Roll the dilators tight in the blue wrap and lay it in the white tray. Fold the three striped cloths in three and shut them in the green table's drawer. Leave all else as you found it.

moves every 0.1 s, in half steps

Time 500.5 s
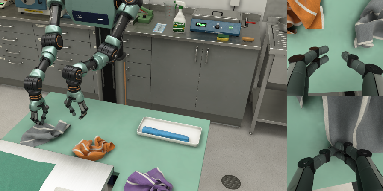C533 R365758568500600499450500413000t500492646i512507647m488508647e373676644 L421733550500600500408500539026t500522645i512479646m488479647e453682623

Rt500500499i500499499m500495500
R500504506m500494500
Rt500504499i500497499m500499500
Rt500513494i500489496m500494496
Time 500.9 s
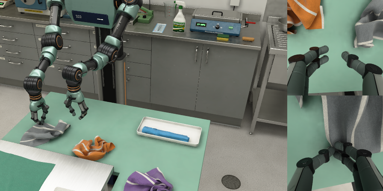C533 R365758568500600500450500413000t500491646i512506647m488503647e373676644 L420733550500600500408500539026t500522645i512479646m488479647e453682623

Rt500522488i500482492m500488492
Rt500527483i500478488m500482489 L501498502
R500504506t500524485
Ri500480489m500483491
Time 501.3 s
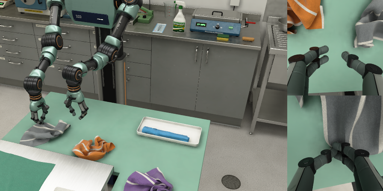C533 R365758568500600500450500413000t500496644i512502646m488503645e373676644 L421733550500600500408500539026t500522645i512479646m488479647e453682623

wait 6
R500502506
hold
R500504506
Rt500514491i500487493
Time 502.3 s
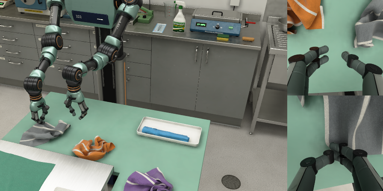C533 R365758568500600500450500413000t500503640i512497643m488498643e373676644 L421733550500600500408500539026t500522645i512479646m488479647e453682623

hold
hold
Rt500515491
R501494504
R499488503
